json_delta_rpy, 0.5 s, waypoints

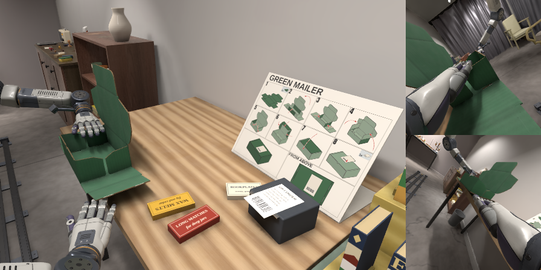R 306 -362 769, 25 47 -85, 39 76 53, 28, tips 56 104 75, 26 141 100, 4 153 103, -18 145 97, -39 120 88. L 442 63 810, -17 -52 -84, 11 84 -54, 29, tips 51 -105 75, 27 -144 97, 4 -153 101, -17 -145 97, -40 -123 85. Base. Camera 209 -900 1293, 56 70 -44, 78 -63 0

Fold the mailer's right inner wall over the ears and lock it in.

{"right": {"position": {"x": 71.8, "y": -14.2, "z": 21.6}, "rotation": {"roll": -2.6, "pitch": 1.7, "yaw": 16.5}, "grip": 0.30, "thumb": {"thumb_x": 0.1, "thumb_y": 0.0, "thumb_z": -0.5}, "index": {"index_x": 0.4, "index_y": 2.7, "index_z": -3.6}, "middle": {"middle_x": -0.1, "middle_y": 0.7, "middle_z": -0.8}, "ring": {"ring_x": 0.5, "ring_y": 0.5, "ring_z": 0.2}, "little": {"little_x": -0.5, "little_y": 2.3, "little_z": -3.2}}, "left": {"position": {"x": -0.6, "y": 0.8, "z": -6.3}, "rotation": {"roll": 0.6, "pitch": 0.7, "yaw": 0.0}, "grip": 0.31, "thumb": {"thumb_x": 1.6, "thumb_y": 0.5, "thumb_z": 0.4}, "index": {"index_x": 0.2, "index_y": 0.4, "index_z": 0.2}, "middle": {"middle_x": 0.1, "middle_y": 0.0, "middle_z": 0.0}, "ring": {"ring_x": -0.8, "ring_y": 0.7, "ring_z": 0.5}, "little": {"little_x": -0.2, "little_y": 1.3, "little_z": 1.2}}}
